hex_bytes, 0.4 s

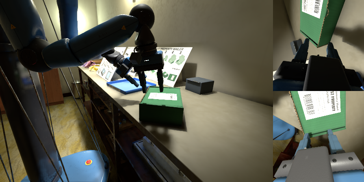R 58 142 459, 19 98 11, 95 -16 -26, 50. L 20 161 650, 75 64 -18, -62 77 15, 50. Base. Camera 272, 0 32 95, 100 0 0

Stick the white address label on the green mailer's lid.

65885873178484C7FC7816387347486FD813802768800800800
